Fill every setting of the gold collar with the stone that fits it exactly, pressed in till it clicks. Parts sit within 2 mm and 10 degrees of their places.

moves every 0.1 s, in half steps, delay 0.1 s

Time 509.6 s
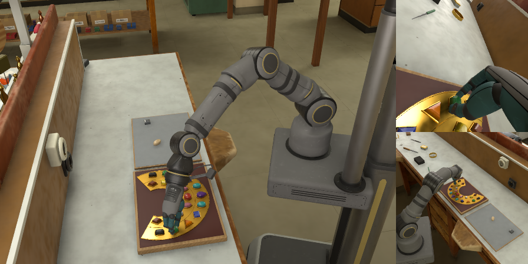C535 R482695424499600497460497408006t512526605i513553606m505537555e542617501

R501496502t501500500i500499500
Rt500499500i500501500
R501494502t500498500i500502500
R499494503t500498500i500502500
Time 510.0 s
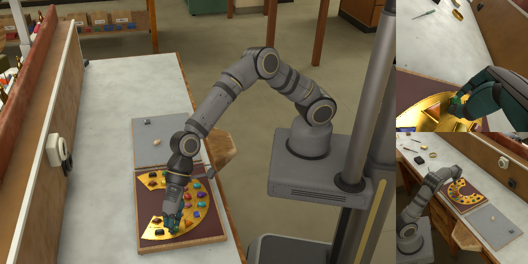C535 R482695424499600497460497408009t512524605i513554606m505537555e542617501

R499490503t500497500i500503500
R499480503505500497500t500494499i499505499m500500502
R500472504514500496500t501496499i500504499m500501503
R503474516519500493500m500500504
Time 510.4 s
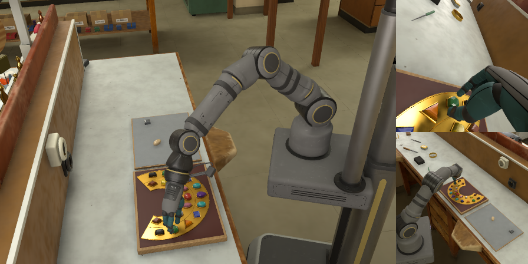C535 R482692424500600500460500408015t512520605i513559605m505537556e543616499

R506484528521502493500m500500503
R506494528515502493500
Ri500499500m500500502
hold
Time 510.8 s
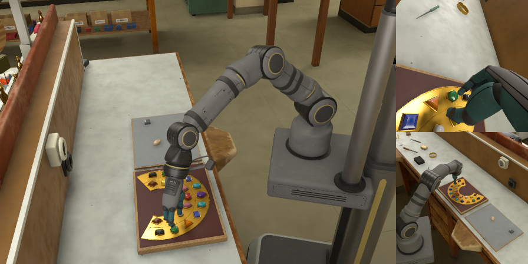C535 R483690428504599509460510409016t513519604i513560605m505537559e545615498

Rm500500502
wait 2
R500504504m500500501
R500508504
R500512504
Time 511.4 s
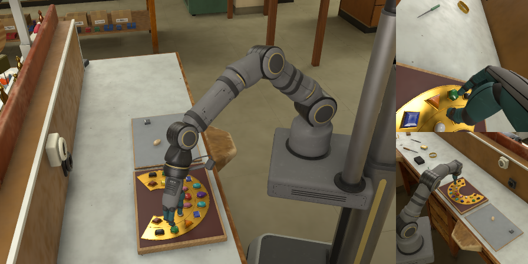C535 R483691428504599509460510409016t513519604i513559605m505537562e545615498

R501514502
R500514500
R501516502
R499518503
